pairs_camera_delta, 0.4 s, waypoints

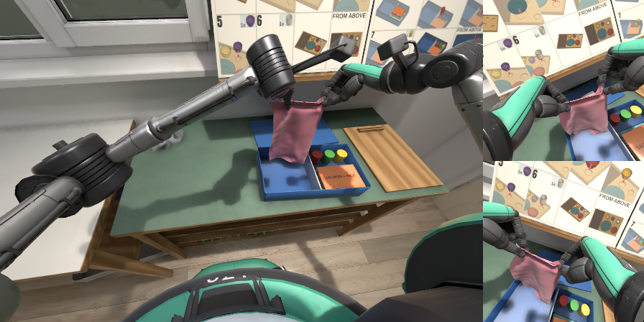R 220 -156 455, -41 43 81, -6 -89 44, 0, tips 14 42 122, 19 54 124, 6 45 63, -10 43 56, -22 42 51. L 119 -150 451, 36 39 85, 7 89 -44, 0, tips 16 -42 126, 18 -54 127, 6 -45 63, -11 -43 55, -22 -42 50. Base. Head -8 49. Camera 568, 1 -59 -81

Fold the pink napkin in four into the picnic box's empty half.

R: position x=-4 y=+4 z=+21 rotation rx=+1.3 ry=-0.1 rz=+0.0 thumb thumb_x=+3 thumb_y=+14 thumb_z=-6 index index_x=+1 index_y=-15 index_z=-7 middle middle_x=+0 middle_y=+0 middle_z=+0 ring ring_x=+0 ring_y=+0 ring_z=+0 little little_x=+0 little_y=+0 little_z=+0 | L: position x=-5 y=+3 z=+20 rotation rx=+1.5 ry=+0.0 rz=+0.0 thumb thumb_x=+1 thumb_y=-24 thumb_z=-9 index index_x=+2 index_y=+24 index_z=-10 middle middle_x=+0 middle_y=+0 middle_z=+0 ring ring_x=+0 ring_y=+0 ring_z=+0 little little_x=+1 little_y=+1 little_z=+1 | base forward=+0 left=+0 turn_left=+0.0 | head pan=-0.1 tilt=-0.2
